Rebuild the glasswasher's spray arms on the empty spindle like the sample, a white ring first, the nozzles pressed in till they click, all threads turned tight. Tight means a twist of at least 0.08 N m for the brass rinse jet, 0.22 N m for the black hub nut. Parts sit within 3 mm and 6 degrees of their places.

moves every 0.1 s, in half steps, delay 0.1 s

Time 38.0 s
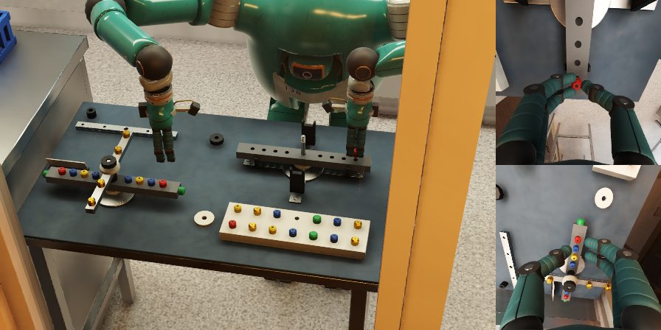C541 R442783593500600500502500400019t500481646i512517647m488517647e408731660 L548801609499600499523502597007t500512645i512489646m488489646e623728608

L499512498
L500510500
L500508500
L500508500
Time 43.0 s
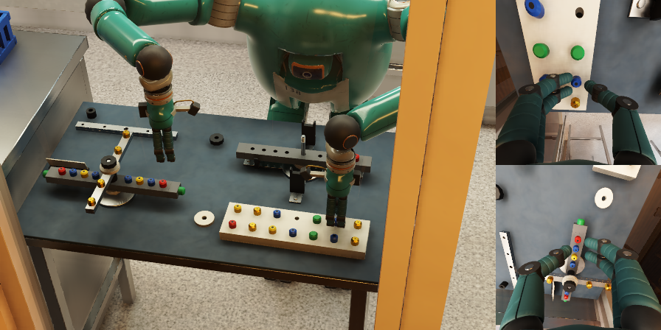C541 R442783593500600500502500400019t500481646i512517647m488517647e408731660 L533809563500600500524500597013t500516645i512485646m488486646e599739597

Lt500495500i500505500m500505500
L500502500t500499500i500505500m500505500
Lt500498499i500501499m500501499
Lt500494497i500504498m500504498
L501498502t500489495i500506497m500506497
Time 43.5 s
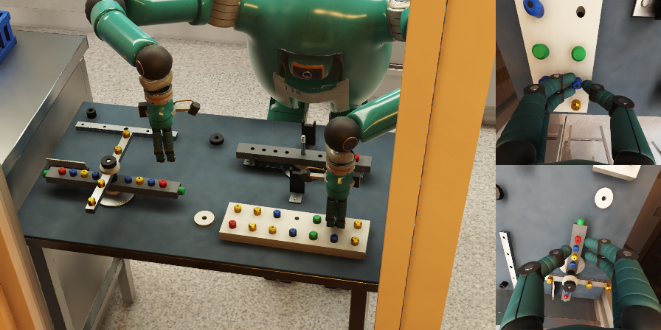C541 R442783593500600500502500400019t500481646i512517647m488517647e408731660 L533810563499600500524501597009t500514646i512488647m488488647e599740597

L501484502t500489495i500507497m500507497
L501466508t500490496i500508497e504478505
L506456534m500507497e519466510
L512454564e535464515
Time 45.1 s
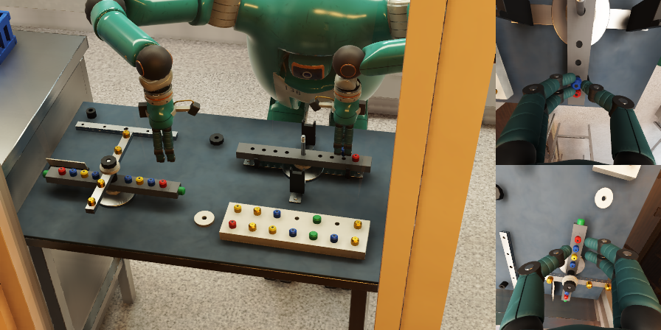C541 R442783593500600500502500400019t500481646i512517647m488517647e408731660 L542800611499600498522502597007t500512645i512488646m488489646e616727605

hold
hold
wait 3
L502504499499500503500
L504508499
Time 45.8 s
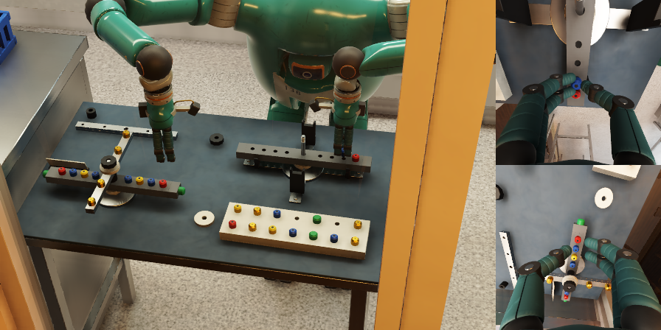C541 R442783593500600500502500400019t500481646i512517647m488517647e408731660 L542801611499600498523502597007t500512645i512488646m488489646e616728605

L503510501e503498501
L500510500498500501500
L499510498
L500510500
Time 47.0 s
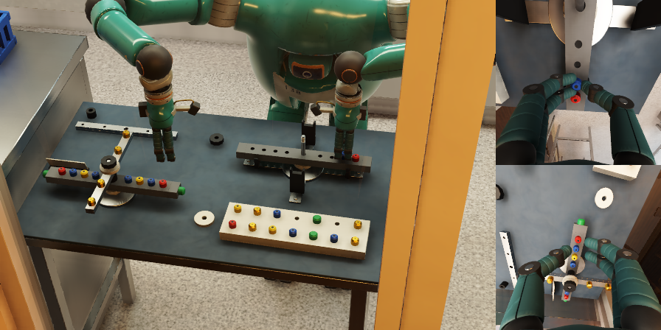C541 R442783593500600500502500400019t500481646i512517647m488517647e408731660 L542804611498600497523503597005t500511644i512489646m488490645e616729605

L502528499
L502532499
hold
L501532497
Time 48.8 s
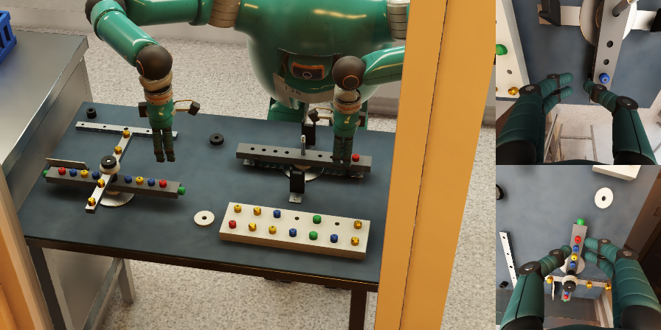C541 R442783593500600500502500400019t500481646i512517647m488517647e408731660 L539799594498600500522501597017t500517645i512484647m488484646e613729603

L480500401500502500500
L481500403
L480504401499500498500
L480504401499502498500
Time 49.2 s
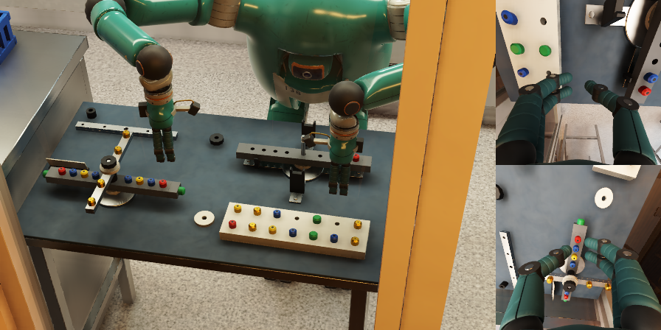C541 R442783593500600500502500400019t500481646i512517647m488517647e408731660 L534799573499600500523500597018t500518645i512483647m488483646e603733600

L481510409
L482516419
L488524441
L493530462500500500500
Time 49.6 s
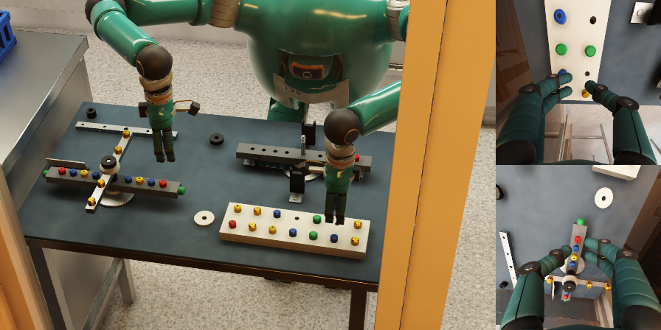C541 R442783593500600500502500400019t500481646i512517647m488517647e408731660 L530801554499600501524499597018t500518645i512483647m488483646e592739597

L498524482
L498516494
L500508500
hold
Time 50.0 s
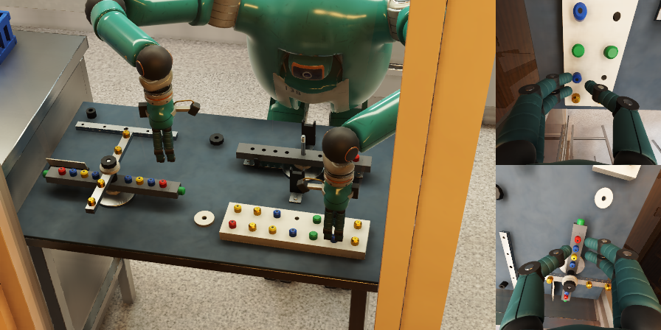C541 R442783593500600500502500400019t500481646i512517647m488517647e408731660 L530806551499600501524499597018t500518645i512483647m488483646e590741596

hold
hold
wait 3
L498512501
L496522501497500499500t500496500i500504500m500503500e496500499
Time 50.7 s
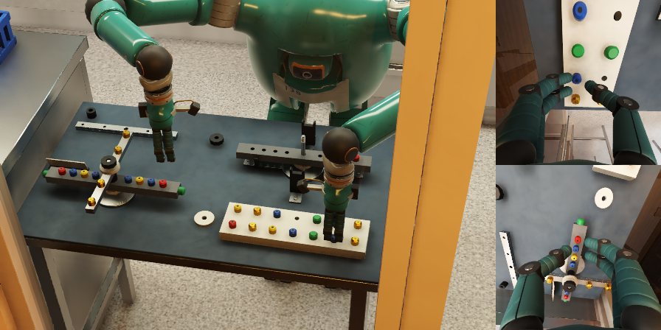C541 R442783593500600500502500400019t500481646i512517647m488517647e408731660 L530806551499600501524499597018t500518645i512483647m488483646e590742596

L496522501i500505500m500504500
L498510501t500496500i500505500
Lt500496500i500505500m500504500
Lt500496500i500505500m500504500
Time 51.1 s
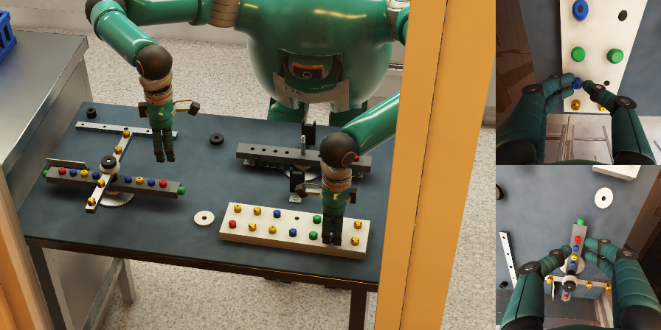C541 R442783593500600500502500400019t500481646i512517647m488517647e408731660 L529810551500600500524500597011t500514645i512487647m488487646e589742596

Lt500499500i500501499m500499500
Lt500496498i500503498m500502499
Lt500492496i500506497m500505498
Lt500490495i500508497m500508497
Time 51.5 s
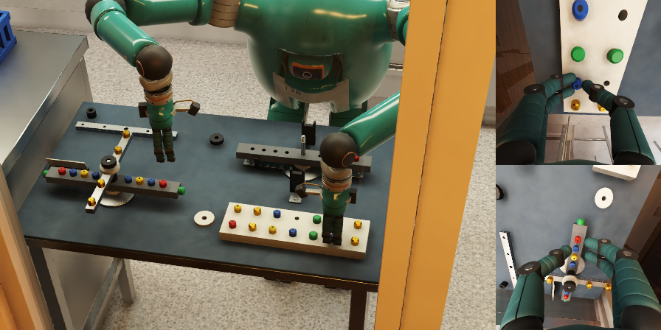C541 R442783593500600500502500400019t500481646i512517647m488517647e408731660 L529810551500600500524500597009t500513645i512488646m488487646e589742596

L500498500t500491496i500508497
L501482502i500508497m500508497
L499464509
L499456539
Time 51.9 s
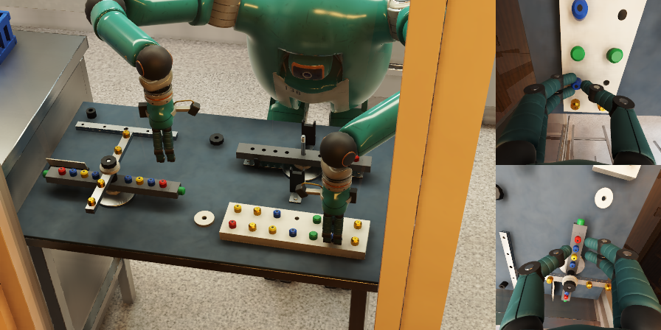C541 R442783593500600500502500400019t500481646i512517647m488517647e408731660 L530807551500600500524500597007t500512644i512489646m488488646e590740597

L498460573
L499470594500498500500
L499482604500498500500
L497492611e534470513
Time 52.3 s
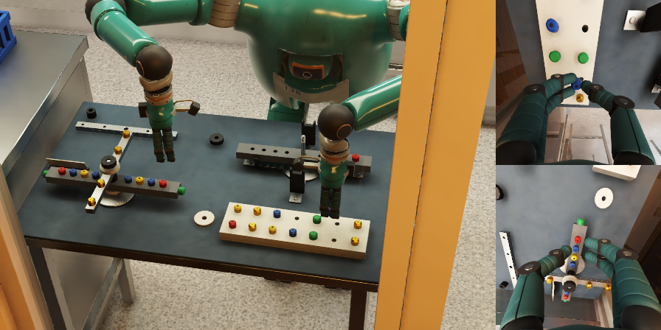C541 R442783593500600500502500400019t500481646i512517647m488517647e408731660 L529800567500600499524501597007t500512644i512489646m488488646e599733599

L496496609
L499498611500498500500
L497500611
L498502609
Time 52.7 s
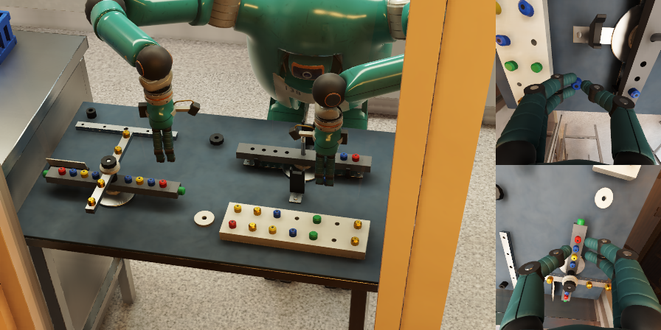C541 R442783593500600500502500400019t500481646i512517647m488517647e408731660 L528799588500600498523502597007t500512644i512489646m488488646e603729601

L497504605e493482505
L498504585e489482504
L499504562
L499506534
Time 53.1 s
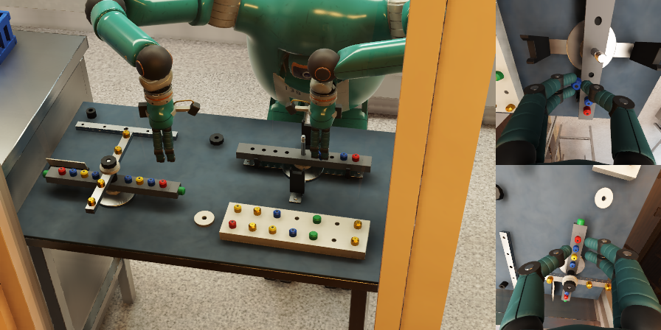C541 R442783593500600500502500400019t500481646i512517647m488517647e408731660 L528800610500600498523502597007t500512645i512489646m488488646e602726602

L498506513
L499504503
L500504500
hold
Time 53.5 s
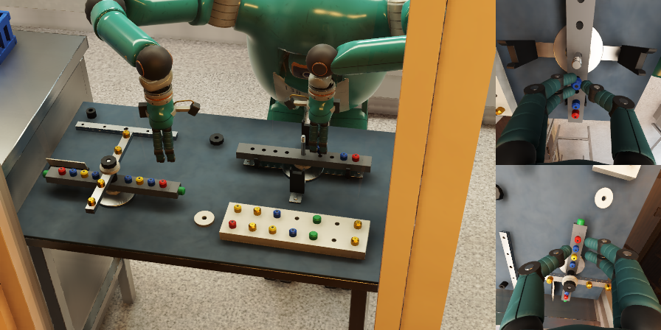C541 R442783593500600500502500400019t500481646i512517647m488517647e408731660 L528801614500600499523501597007t500512644i512489646m488488646e600726601

hold
hold
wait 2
L502504499498500501500
L503508501
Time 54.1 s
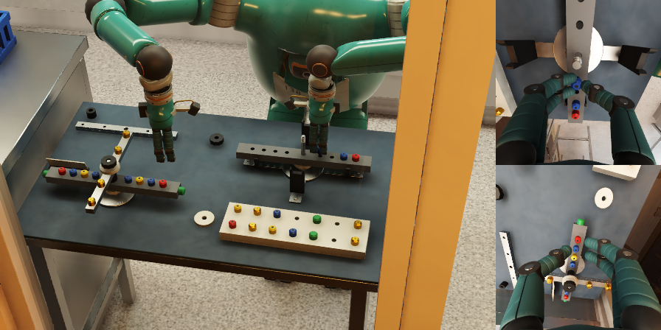C541 R442783593500600500502500400019t500481646i512517647m488517647e408731660 L528801614500600499523501597007t500512644i512489646m488488646e600726601

L501510502
L500510500
L500508500
L500508500
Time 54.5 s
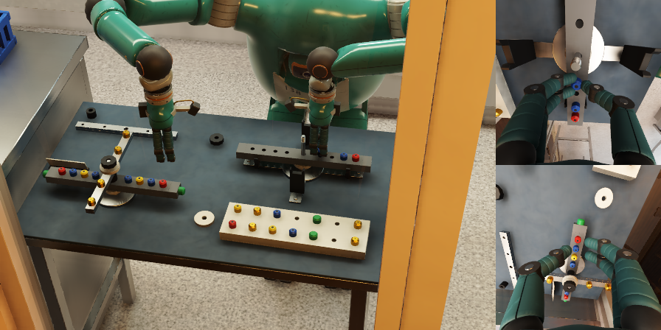C541 R442783593500600500502500400019t500481646i512517647m488517647e408731660 L528803614499600498523502597006t500512644i512489646m488488646e600727601

L500508500
hold
hold
L500510500t500486494i500511496m500512495
L500514500501500497500t500482492i500515494m500515493
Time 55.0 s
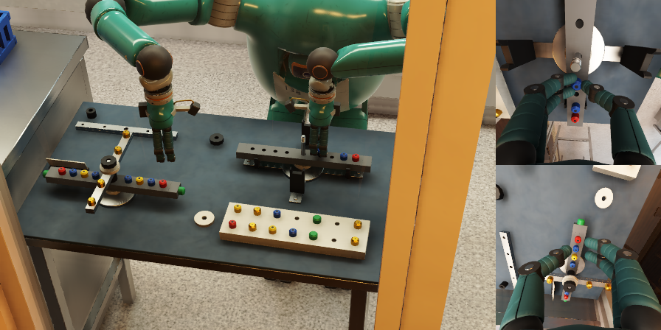C541 R442783593500600500502500400019t500481646i512517647m488517647e408731660 L528803614499600498523502597006t500512644i512490646m488488646e600727601

L502518499t500482491m500516493
L502522499502500499500
L502526499i500512495m500515494
L502528499t500482491i500513494m500514495
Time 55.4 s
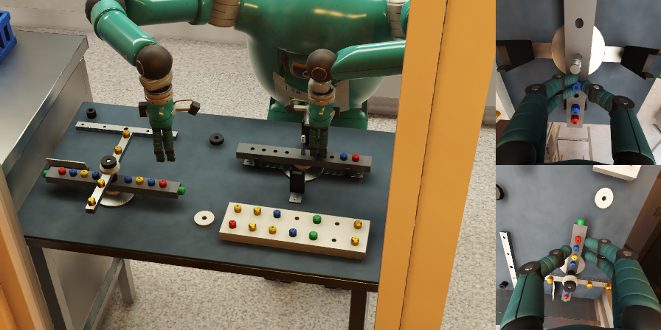C541 R442783593500600500502500400019t500481646i512517647m488517647e408731660 L528804614499600498523502597004t500511644i512492645m488489645e600728601

L502532499
L500530500
L502530499
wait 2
L502522499t500491497i500507498m500507498
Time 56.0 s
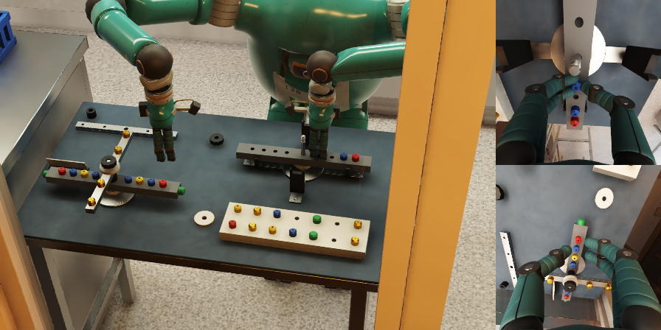C541 R442783593500600500502500400019t500481646i512517647m488517647e408731660 L528805614499600498523502597004t500511643i512492645m488488645e600728600

L502516499t500499500i500501500m500501500
L502510499t500502500i500498500m500499500
L502500499t500503500i500497500m500497500
L500484500e499488504
L498466494e503474509
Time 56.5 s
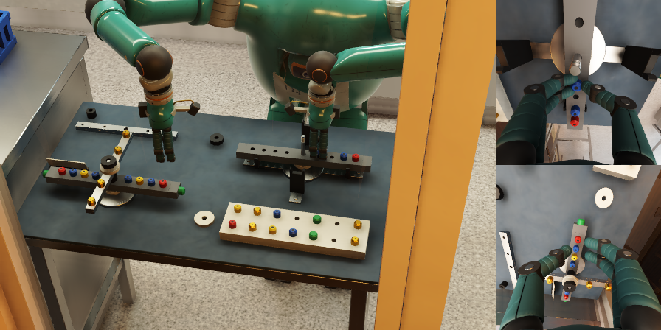C541 R442783593500600500502500400019t500481646i512517647m488517647e408731660 L528805614500600499523501597009t500514644i512489645m488485645e600728601

L491454474e505476509
L482454449t500501501i500495501m500499501
L474466426t500503501
L469480413t500503502i500495501m500498501
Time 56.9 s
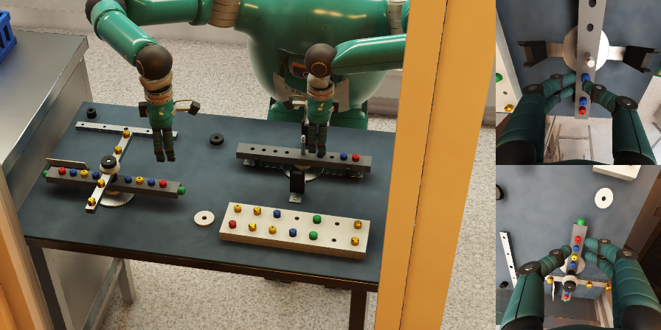C541 R442783593500600500502500400019t500481646i512517647m488517647e408731660 L525795607500600499523501597012t500515644i512487646m488484646e599725602

L467492408502502499500t500503501
L467496406e463512492
L467500406i500499500
L466502404i500499500
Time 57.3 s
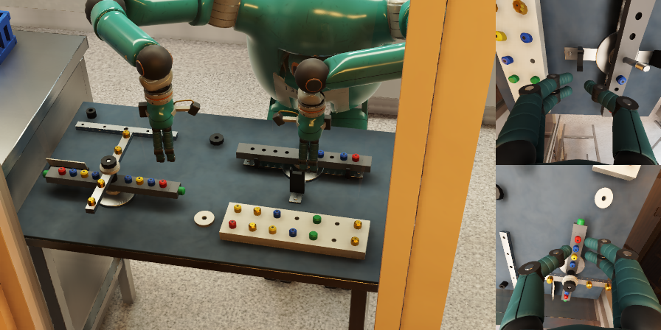C541 R442783593500600500502500400019t500481646i512517647m488517647e408731660 L518793587500600500524500597018t500518645i512484646m488483646e591728600

L469508405
L467514406
L469526411
L471538419500502500500
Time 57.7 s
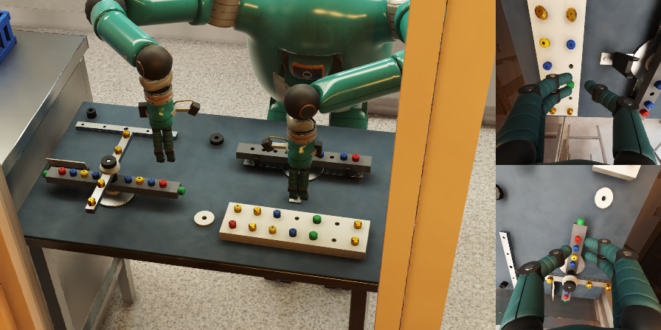C541 R442783593500600500502500400019t500481646i512517647m488517647e408731660 L512795569500600500524500597018t500518645i512483646m488483646e582733598

L483542445
L489540470498500501500
L495528487
L499518496
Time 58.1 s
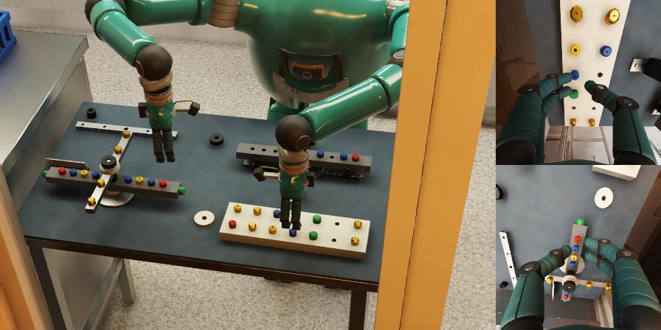C541 R442783593500600500502500400019t500481646i512517647m488517647e408731660 L508804557500600501524499597018t500518645i512483646m488483646e571742598

L500508500
hold
hold
hold
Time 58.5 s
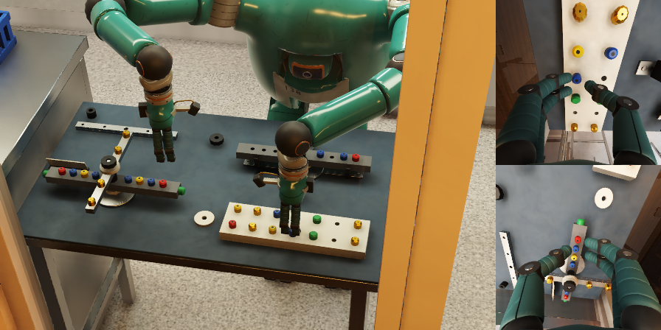C541 R442783593500600500502500400019t500481646i512517647m488517647e408731660 L508806557500600500524500597018t500518645i512483646m488483646e571742598

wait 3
L500514500
L500526500t500497500i500504500m500504500
L498524501t500496500
L498512501t500496500i500504500m500505500
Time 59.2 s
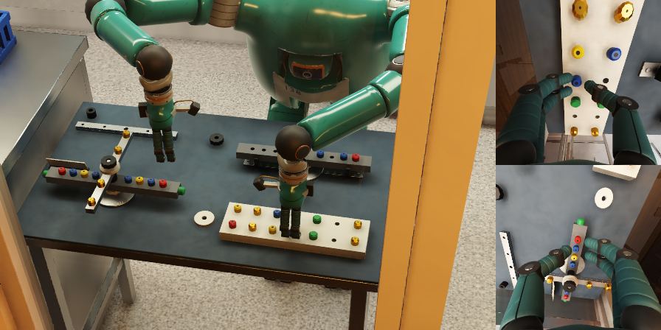C541 R442783593500600500502500400019t500481646i512517647m488517647e408731660 L508809557500600500524500597014t500516645i512485646m488485646e571744598

L500506500t500496500i500505500m500505500
Lt500496500m500505500
Lt500501500i500499500m500501500
L500500500t500496499i500502499m500502499
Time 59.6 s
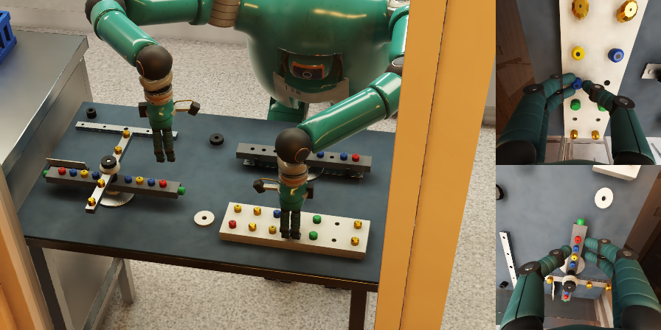C541 R442783593500600500502500400019t500481646i512517647m488517647e408731660 L508810557500600500524500597009t500514646i512487647m488489647e571744598

Lt500492496i500506497m500505497
Lt500492497i500506498m500504498
L500496500i500506498m500505498
L500482500
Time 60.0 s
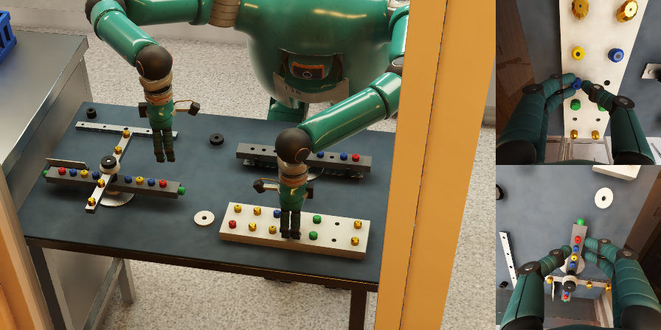C541 R442783593500600500502500400019t500481646i512517647m488517647e408731660 L508810557500600500524500597007t500512645i512488646m488489646e571744598

L499464504
L500444519e516460503
L501434540e528450507
L501440568e538452506
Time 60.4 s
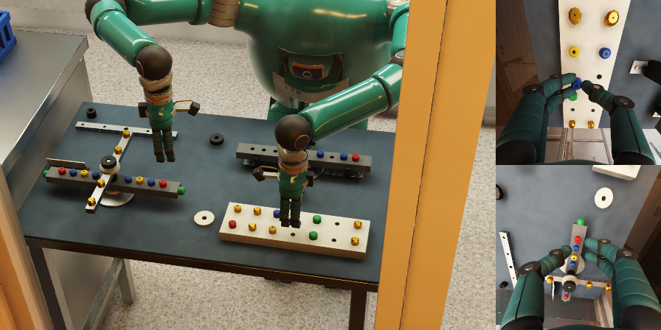C541 R442783593500600500502500400019t500481646i512517647m488517647e408731660 L508799561499600500524500597007t500513645i512488646m488489646e574737598

L502458589500500500500e544458506
L500470597e541460507
L502486601500498500500t500492497i500507498m500506498
L502494603t500491496i500508497m500507497
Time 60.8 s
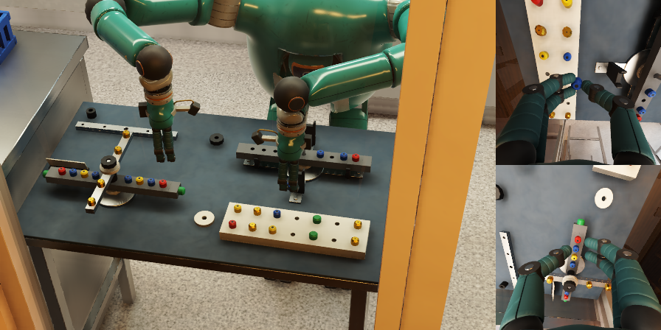C541 R442783593500600500502500400019t500481646i512517647m488517647e408731660 L508792581499600499524501597007t500512645i512488646m488489646e582729599

L502498603t500490496
L502502603i500508497
L502506603m500507498e501478508
L502516601
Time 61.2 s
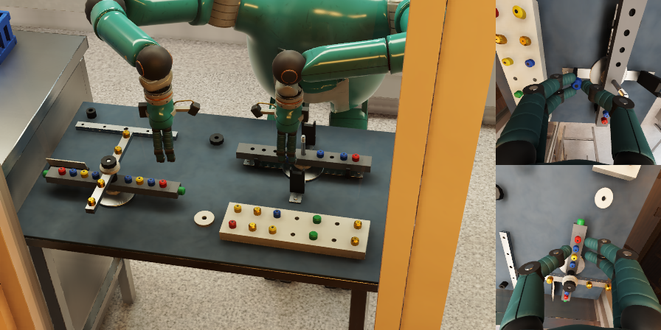C541 R442783593500600500502500400019t500481646i512517647m488517647e408731660 L509793603499600499523501597006t500512645i512488646m488489646e584725601

L501524593500498500500
L501528568
L500530542
L500526519
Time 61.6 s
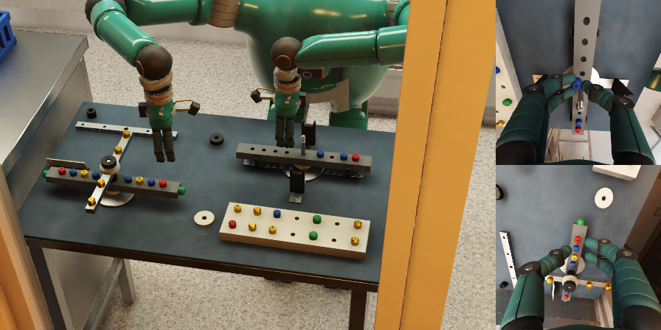C541 R442783593500600500502500400019t500481646i512517647m488517647e408731660 L509798618499600498522502597006t500512645i512488646m488489646e581724601

L499516504
L500508500
hold
hold
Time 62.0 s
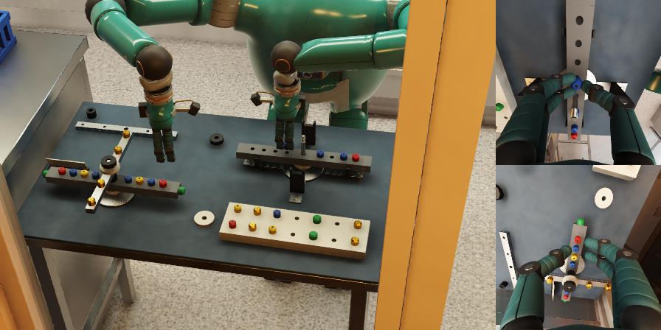C541 R442783593500600500502500400019t500481646i512517647m488517647e408731660 L509801619499600499522501597006t500512645i512488646m488489646e580725601

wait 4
L500506500498500501500
L500510500496500501500
L500512500496500501500
L500510500
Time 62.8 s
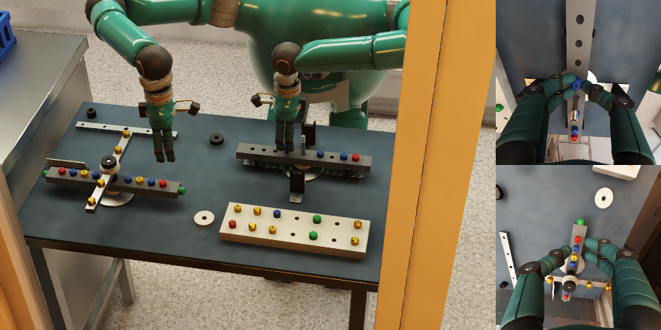C541 R442783593500600500502500400019t500481646i512517647m488517647e408731660 L509802619499600497522503597006t500512645i512488646m488489646e580726601

L500510500
L500508500
hold
L500506500
